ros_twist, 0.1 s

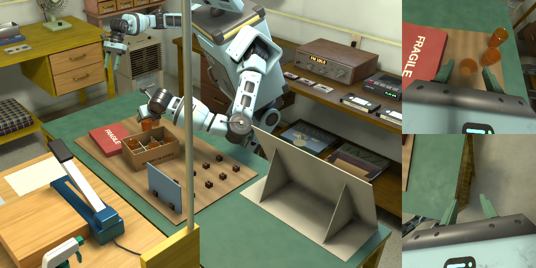R 532 -325 131, 38 33 -87, 66 -75 0, 50. L 495 172 91, 11 -70 -71, -99 -16 1, 65. Base. Camera 874 1667 966, -33 -78 -53, -92 39 0

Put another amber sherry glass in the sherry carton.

right_twist: {linear: {x: 0.000, y: 0.000, z: 0.000}, angular: {x: 0.00, y: 0.00, z: 0.00}}
right_gripper: {position: 0.050}
left_twist: {linear: {x: -0.002, y: -0.011, z: -0.055}, angular: {x: 0.00, y: 0.00, z: 0.00}}
left_gripper: {position: 0.065}
cmd_vel: {linear: {x: 0.000, y: 0.000}, angular: {z: 0.00}}
